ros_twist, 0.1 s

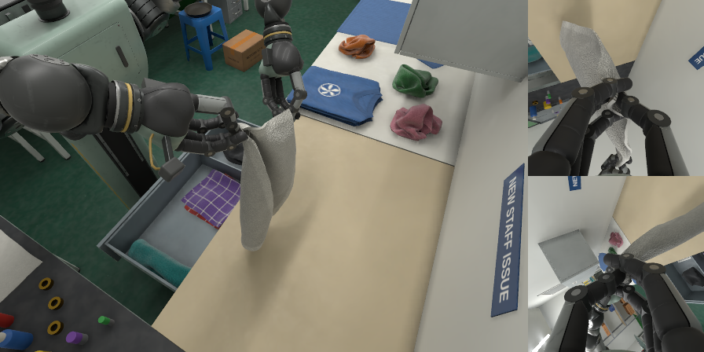R 622 -107 1280, 47 67 -58, -49 -35 -80, 0, tips 0 3 139, 23 -6 141, 0 19 150, -23 -4 141. L 633 63 1171, 43 -56 -71, 87 7 48, 0, tips 0 5 144, 23 10 141, 0 -11 149, -23 10 141. Base. Camera 832 -359 1592, -32 49 -81, 87 49 -4

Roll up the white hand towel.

right_twist: {linear: {x: 0.019, y: -0.004, z: -0.023}, angular: {x: -0.03, y: 0.06, z: -0.47}}
right_gripper: {position: 0.000}
right_thumb: {thumb_x: 0.000, thumb_y: 0.000, thumb_z: 0.000}
right_index: {index_x: 0.000, index_y: 0.000, index_z: 0.000}
right_middle: {middle_x: 0.000, middle_y: 0.000, middle_z: 0.000}
right_ring: {ring_x: 0.000, ring_y: 0.000, ring_z: 0.000}
left_twist: {linear: {x: 0.014, y: 0.036, z: 0.029}, angular: {x: 0.21, y: -0.15, z: 0.11}}
left_gripper: {position: 0.000}
left_thumb: {thumb_x: 0.000, thumb_y: 0.000, thumb_z: 0.000}
left_index: {index_x: 0.000, index_y: 0.000, index_z: 0.000}
left_middle: {middle_x: 0.000, middle_y: 0.000, middle_z: 0.000}
left_ring: {ring_x: 0.000, ring_y: 0.000, ring_z: 0.000}
cmd_vel: {linear: {x: 0.000, y: 0.000}, angular: {z: 0.00}}
